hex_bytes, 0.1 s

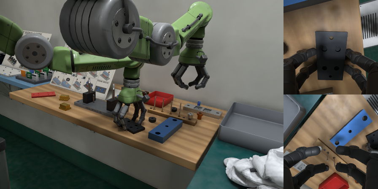R 188 224 776, 0 100 0, -97 0 -24, 26, tips 18 -25 131, 18 17 131, -18 16 131, -18 -17 131. L -23 374 763, 0 100 0, -73 0 -68, 55, tips 19 35 147, 18 -36 147, -18 -36 147, -18 36 146. Base. Camera 388, 2 32 95, 100 -7 0

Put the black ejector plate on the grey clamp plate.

800800800800800800DE3800821800800800800800800800800800800800800800800800800B0A8007A47D88008847CF8008817CE8007827D5800800800
